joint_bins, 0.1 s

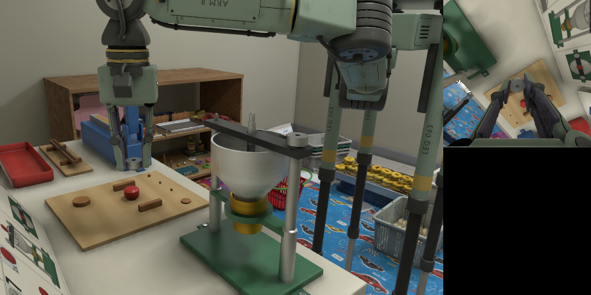R joints -29 113 94 71 67 94 -96, 823 -83 955, 1 0 -100, 81 -58 0, 25. Torso joints 603. Camera 1096 428 1158, -64 -70 -31, -74 67 1

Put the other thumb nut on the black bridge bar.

122 133 122 133 124 133 112 26 127
